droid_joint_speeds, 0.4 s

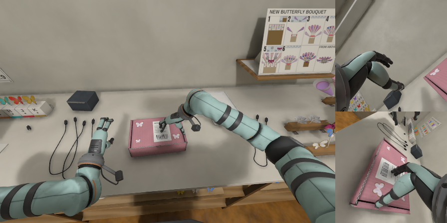R joints 57 39 -43 101 97 -88 12, 484 -58 908, -1 -7 -100, 30 95 -7, 81, tips 13 -11 103, 18 89 104, 2 90 104. L joints 40 63 -67 143 105 102 -119, 443 176 990, 83 -3 -55, -55 2 -83, 60, tips 12 -3 104, 18 -76 106, 3 -75 105. Torso joints 240. Base. Camera 144 -7 1368, 71 -6 -70, -7 -100 1

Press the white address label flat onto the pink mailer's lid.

[0.05, 0.10, -0.03, 0.21, 0.11, -0.09, 0.19, 0.00, 0.000, 0.000, 0.000, 0.000, 0.000, 0.000, 0.000, 0.000, 0.000, -0.01, 0.00, 0.00, 0.02, -0.02, 0.02, -0.02, 0.25, 0.000, 0.000, 0.000, 0.000, 0.000, 0.000, 0.000, 0.000, 0.000, 0.001, 0.000, 0.000, 0.000]
